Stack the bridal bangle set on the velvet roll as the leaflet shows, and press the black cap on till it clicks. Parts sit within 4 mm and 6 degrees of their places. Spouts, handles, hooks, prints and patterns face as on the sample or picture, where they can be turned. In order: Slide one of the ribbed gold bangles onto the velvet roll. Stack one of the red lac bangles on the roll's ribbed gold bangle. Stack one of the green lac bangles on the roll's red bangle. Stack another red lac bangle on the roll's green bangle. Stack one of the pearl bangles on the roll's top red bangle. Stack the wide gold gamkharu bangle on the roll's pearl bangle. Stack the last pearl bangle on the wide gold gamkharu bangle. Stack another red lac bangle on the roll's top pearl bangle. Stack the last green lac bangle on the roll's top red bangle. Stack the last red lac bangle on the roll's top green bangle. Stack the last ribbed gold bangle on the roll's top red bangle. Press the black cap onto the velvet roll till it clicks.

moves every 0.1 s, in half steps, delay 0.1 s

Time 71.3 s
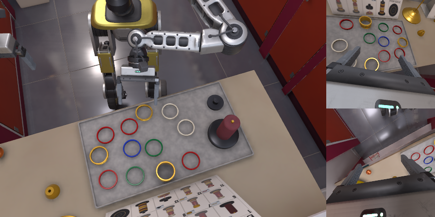C566 R388663355500600500600500503110e350593414 L482694339498568427400496499110e555650374

L517510513506494495500
L510506507503496497500
L503502503
hold
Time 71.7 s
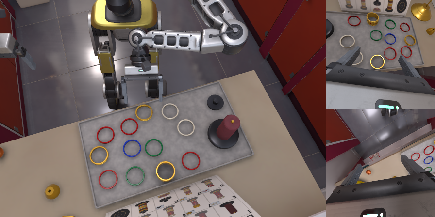C566 R388663355500600500600500504110e350593414 L486696341504571429400500494110e555651374

hold
L500500500500500500469
L500510500
L500522500
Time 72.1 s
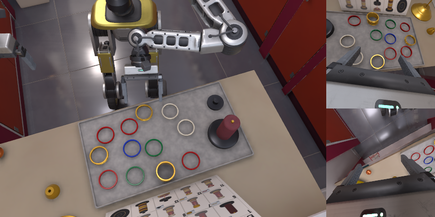C566 R388663355500600500600500504110e350593414 L485696341504571429400500494094e555651374

L500542500
L500560500
L500570500
L500566500
